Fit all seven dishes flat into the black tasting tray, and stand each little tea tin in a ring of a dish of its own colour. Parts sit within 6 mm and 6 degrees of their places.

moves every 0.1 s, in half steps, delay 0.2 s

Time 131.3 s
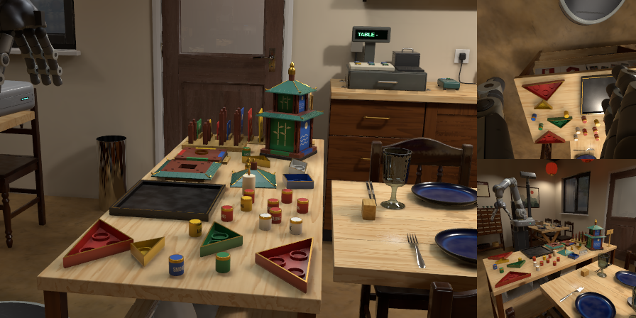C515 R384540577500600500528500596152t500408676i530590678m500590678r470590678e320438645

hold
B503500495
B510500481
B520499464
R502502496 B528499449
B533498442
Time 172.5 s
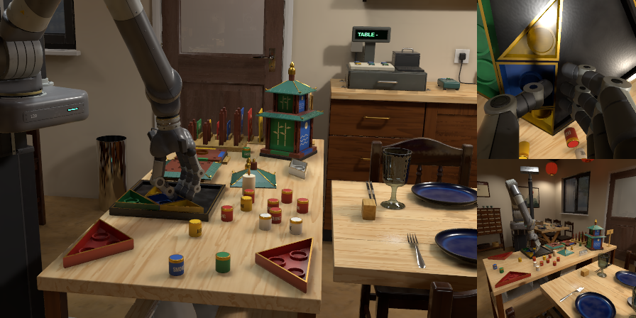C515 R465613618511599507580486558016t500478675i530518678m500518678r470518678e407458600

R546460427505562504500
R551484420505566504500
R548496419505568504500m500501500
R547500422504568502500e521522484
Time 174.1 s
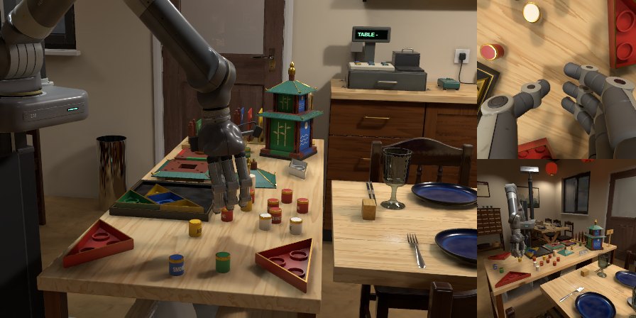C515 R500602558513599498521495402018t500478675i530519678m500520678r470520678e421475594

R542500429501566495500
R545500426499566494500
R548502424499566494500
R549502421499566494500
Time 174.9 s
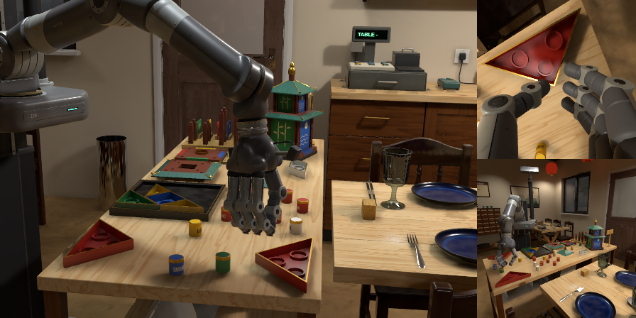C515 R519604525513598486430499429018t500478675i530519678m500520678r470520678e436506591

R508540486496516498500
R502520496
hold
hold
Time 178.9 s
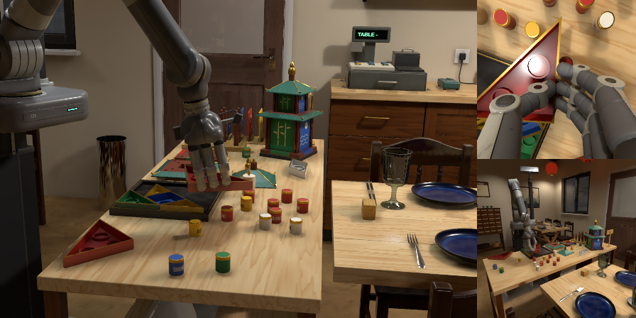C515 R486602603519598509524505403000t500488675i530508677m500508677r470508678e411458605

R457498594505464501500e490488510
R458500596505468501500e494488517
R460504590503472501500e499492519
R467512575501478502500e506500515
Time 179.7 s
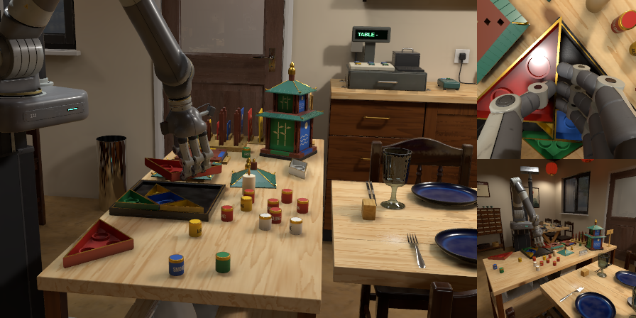C515 R472607636513598518560507420000t500488675i530508677m500508677r470508678e411456611

R498498501501500502500
R500498500
hold
R499500498499500498500
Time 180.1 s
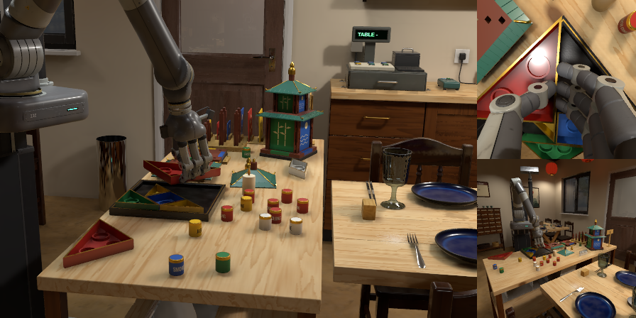C515 R472608636512598518560508420000t500488675i530508677m500508677r470508678e412457611

R500506500493498495500
R501514502490498494500
R501522502494498494500
R500528500499500498500
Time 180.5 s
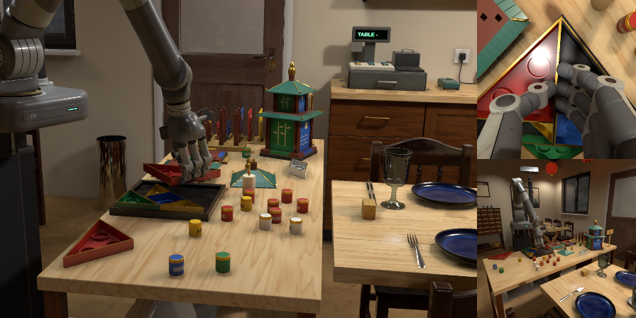C515 R472610636515598514561502421000t500488675i530508677m500508677r470508678e413456615

R499530498
R500526500
R500516500
R500508500
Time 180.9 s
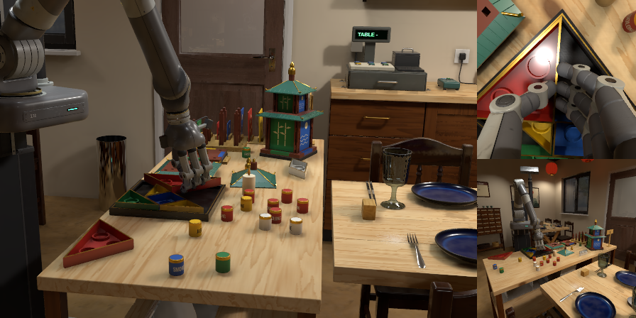C515 R472616636516598514561501421000t500488675i530509677m500508677r470508678e418460615

hold
hold
hold
R498500501500500500500t500516492i500491496m500492497r500491496
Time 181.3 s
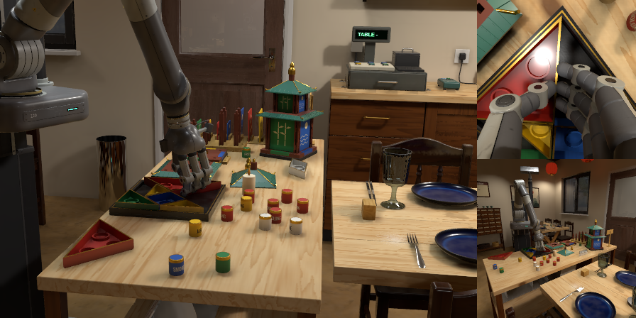C515 R472617636516598514561501421000t500488675i530508677m500508677r470508678e419461615

R500502500t500503499i500498500m500499500r500498500
Rt500499500i500501500m500501500r500501500
Rt500498500i500503500m500503500r500503500
Rt500497500i500504500m500504500r500504500
R500496500t500494500i500508500m500507500r500509500
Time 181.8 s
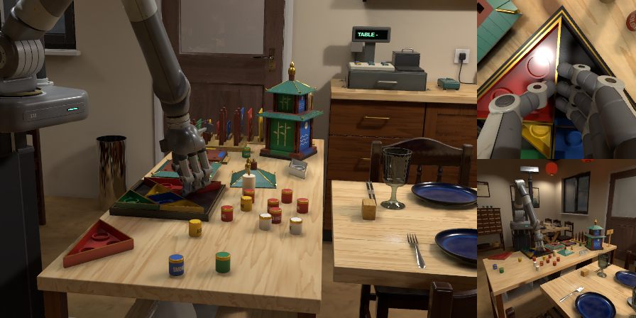C515 R472617636516598513561501421001t500486676i530510678m500510678r470509678e419461616

R500474500t500492500i500508500m500508500r500512500
R502448503500498500500t500495500r500508500
R515428514497492499500
R534422527493488500500
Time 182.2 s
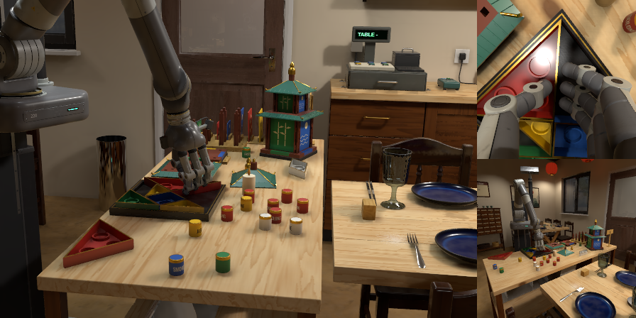C515 R472612636516598514562501421015t500479676i530518678m500518677r470519678e415457616

R558438545493486500500
R574460557493484500500
R582482562491484501500
R584492565490482499500e548532539
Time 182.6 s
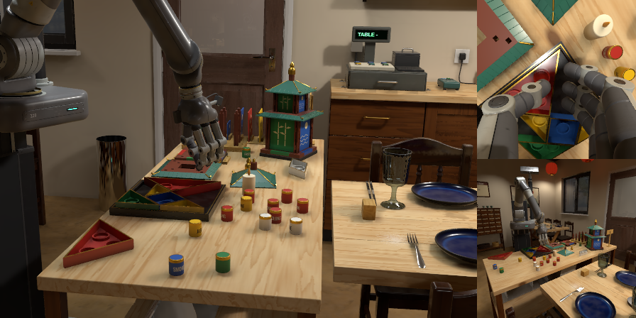C515 R484598645515598510570496428017t500479676i530519678m500519677r470520678e413453625

R582498566491480496500t500499500
R583500563491480496500
R583500563491480496500
R582500566490480494500
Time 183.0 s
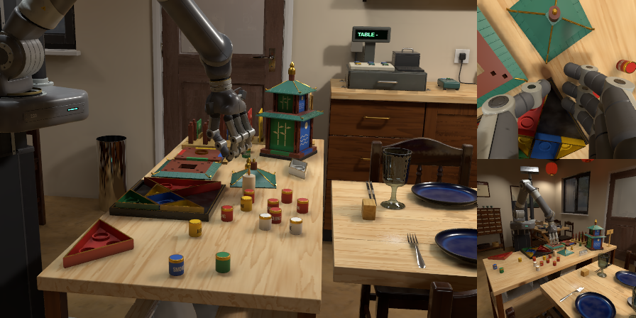C515 R503597659515599505579491440017t500478676i530519678m500519677r470520678e424461634

R582500566490480494500
R583500563492480493500
R583500563492480493500
R581500564492480493500
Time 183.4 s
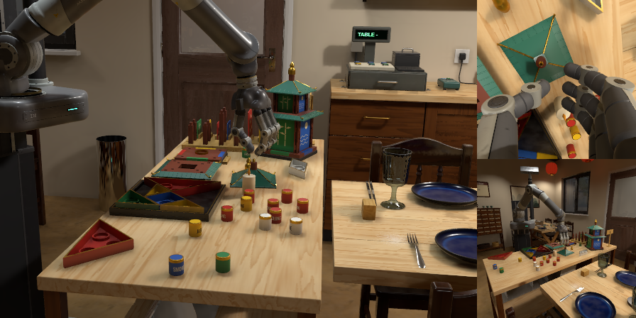C515 R522597673517598500587485454017t500478676i530519678m500519677r470520678e434473644

R582500566492480493500
R582500562493480492500
R577506557493484492500
R570510554493486492500
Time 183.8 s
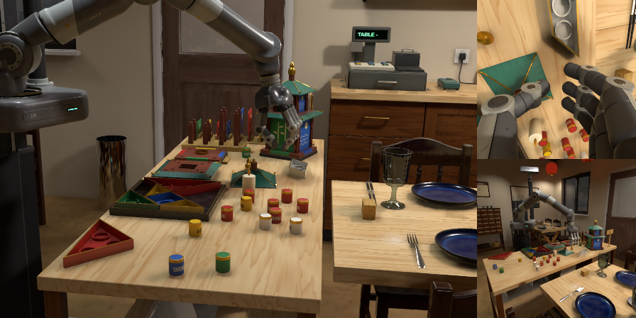C515 R540597687521598497593479469018t500478676i530519678m500519677r470520678e443489655

R560524548496486493500
R550538538499490494500
R541546527497492495500
R525548516497494495500
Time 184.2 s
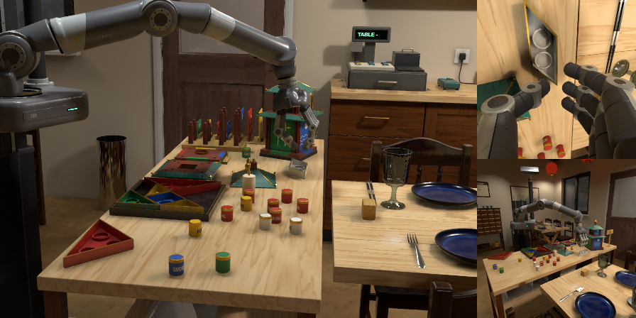C515 R554603698524597496595475479018t500478676i530519678m500519677r470520678e448511665

R508546507500496496500
R504524500
hold
hold
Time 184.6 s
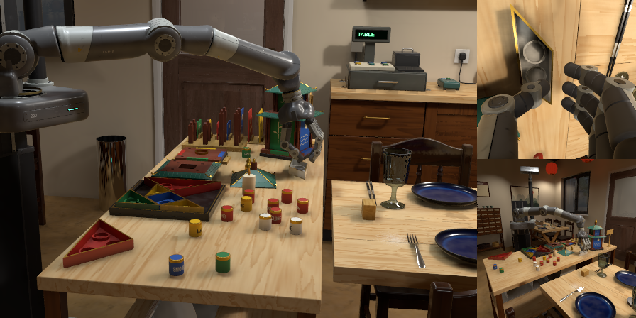C515 R557612700527596495595473483018t500478676i530519678m500519677r470520678e449523668

hold
R500512500t500504500i500496500m500496500r500495500
R500528500500498500500
R498532501t500504500i500496500r500495500
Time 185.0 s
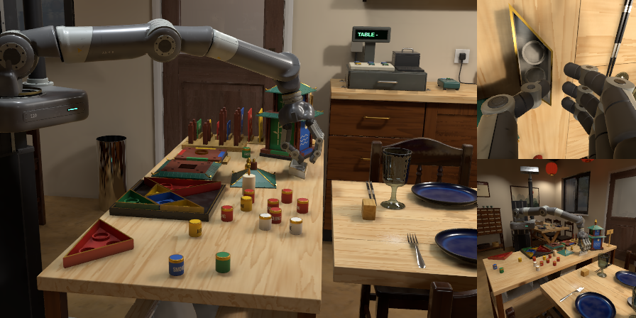C515 R557612700527596495595473483017t500478676i530519678m500518677r470519678e449523668

R498526501t500504500i500496500m500496500r500495500
R500516500t500504500i500496500r500495500
R500510500t500504500i500496500m500496500r500495500
Rt500504500i500496500m500496500r500495500
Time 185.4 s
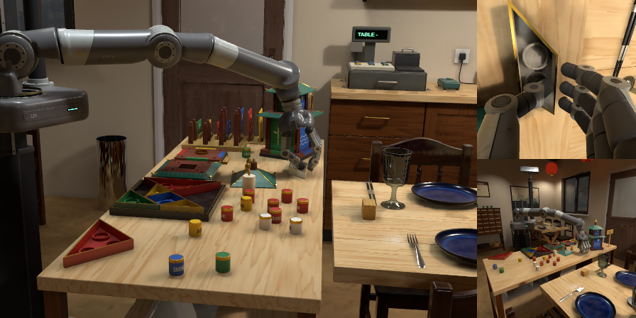C515 R557618700527596495595473483007t500483676i530513678m500514678r470513678e449528669

Rt500504500i500496500m500496500r500495500
Rt500504500i500495500m500496500r500500499
Rt500505498i500498499m500499499r500496498
Rt500515493i500493497m500494497r500491496
Rt500525487i500488494m500488495r500485494
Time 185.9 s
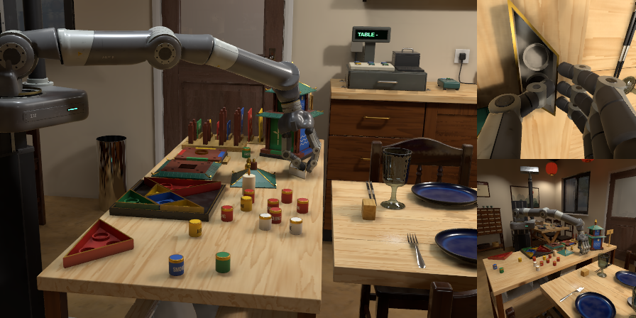C515 R557618700527596495595473484002t500485676i530510679m500510678r470511678e449528669

Rt500527485i500485493m500486494r500484493
R500498500t500528485i500484493m500486494
R502478499499504498500
R499452498499508498500r500486494
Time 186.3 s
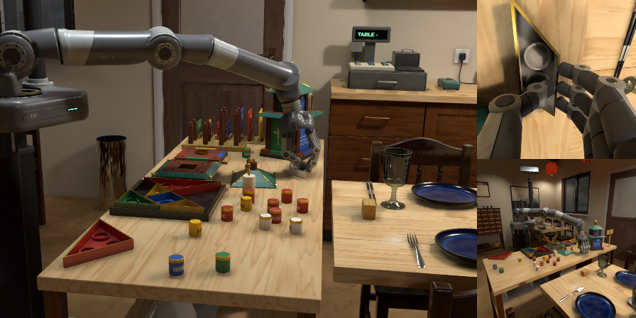C515 R557618700527596495595473484000t500486676i530510678m500509677r470508677e449527668

R482426492500522500500i500487494m500489495r500488495
R463414484501536502500
R444430475501544502500
R431456468501546502500e473394485
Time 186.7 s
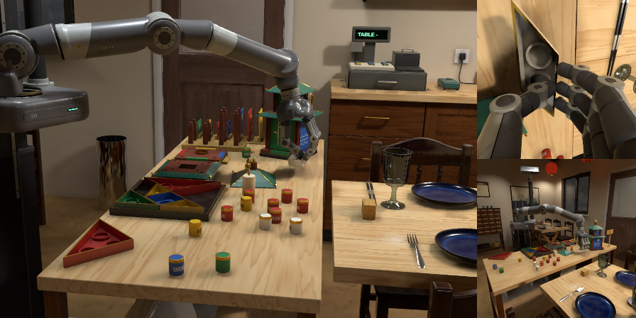C515 R553604698526596491591473468000t500488675i530508677m500508677r470507677e447511668

R421474463501550502500
R412484459500556504500
R406492457500562504500
R409498458502566503500
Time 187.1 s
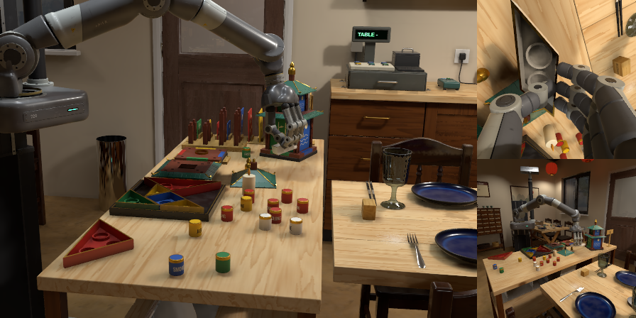C515 R536597690520597483572474436000t500488675i530508677m500508677r470507677e440489666

R411498457502568503500
R411498457502568503500
R412500459502568503500
R414500459501568502500
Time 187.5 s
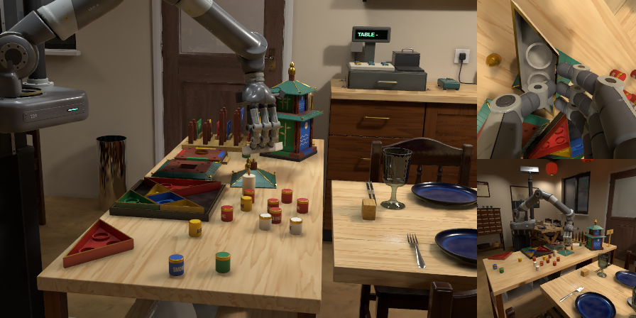C515 R515597681509597478532476408000t500488675i530508677m500508677r470507677e432476666

R417498460501566502500
R417498460502566503500
R417500460504568502500
R416500458503568501500e472464479
